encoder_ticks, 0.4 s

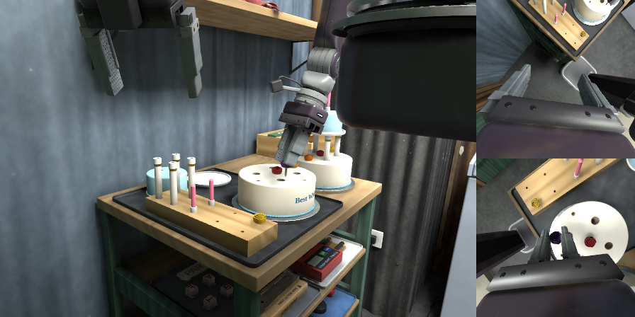R joints 2 14 66 91 -92 -23 -158, 369 -112 148, 14 38 -91, 94 -34 0, 24. L joints 29 6 23 128 -128 -32 -132, 343 236 311, 23 -35 -91, -83 -55 0, 94. Torso joints 904. Base. Camera -9 472 323, 64 -73 -25, -75 -67 2
2068,2207,2797,3087,998,1790,252,24,2376,2112,2307,3505,592,1678,547,94,904,0,0,2048

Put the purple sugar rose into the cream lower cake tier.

2235,2170,2849,3075,842,1770,242,21,2376,2120,2292,3514,594,1680,544,94,904,0,0,2048
